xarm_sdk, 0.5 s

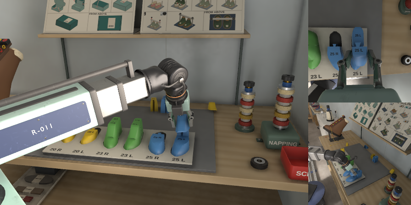R 689 -73 116, 41 17 -90, 60 -79 12, 46. Base. Camera 38 -641 532, 63 68 -37, 73 -68 -2
arm.set_servo_cartesian([689.4, -73.4, 115.9, 172.5, -25.2, 40.3])
arm.set_gripper_position(405)
base.move(0.0, 0.0, 0.0)

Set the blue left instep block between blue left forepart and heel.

arm.set_servo_cartesian([689.4, -69.9, 108.3, 174.7, -25.7, 39.4])
arm.set_gripper_position(294)
